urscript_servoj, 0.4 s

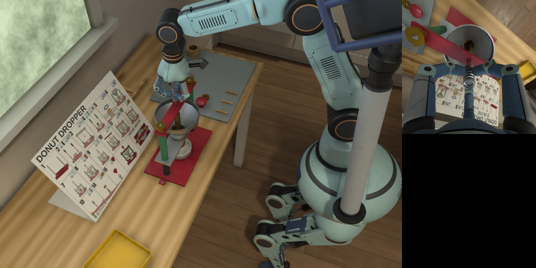R joints -11 15 88 -1 68 -79, 480 97 285, 0 1 -100, -1 100 1, 15, tips 0 -16 131, 13 7 131, -13 8 131. Torso joints 229. Base. Camera 86 862 1120, 24 -60 -77, -93 -37 0
servoj([-0.1994, 0.2544, 1.5286, -0.0246, 1.1868, -1.3717])
rq_move(228)
set_thumb([0.000, -0.016, 0.131])
set_index([0.013, 0.007, 0.131])
set_middle([-0.013, 0.008, 0.131])
set_torso([0.229])
set_base([0.000, 0.000, 0.0000])

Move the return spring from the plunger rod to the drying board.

servoj([-0.2011, 0.2254, 1.4113, -0.0236, 1.3341, -1.3738])
rq_move(255)
set_thumb([0.000, -0.013, 0.130])
set_index([0.008, 0.005, 0.128])
set_middle([-0.008, 0.005, 0.128])
